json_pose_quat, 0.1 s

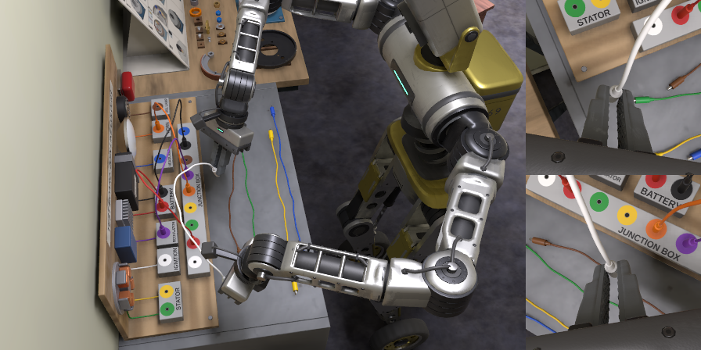R 519 -13 139, 34 26 -90, 55 -84 -4, 10. L 554 273 138, 31 -29 -91, -64 -77 2, 10. Base. Camera 600 775 1174, -14 -58 -81, -97 24 -1
{"right": {"position": [0.519, -0.013, 0.139], "rotation": [0.081, -0.937, -0.273, -0.203], "gripper": 0.010}, "left": {"position": [0.554, 0.273, 0.138], "rotation": [0.084, 0.918, -0.332, 0.200], "gripper": 0.010}, "base": [0.000, 0.000, 0.000]}

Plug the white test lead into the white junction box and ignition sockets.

{"right": {"position": [0.539, 0.024, 0.132], "rotation": [0.101, -0.936, -0.252, -0.223], "gripper": 0.000}, "left": {"position": [0.576, 0.233, 0.132], "rotation": [0.104, 0.922, -0.307, 0.213], "gripper": 0.000}}
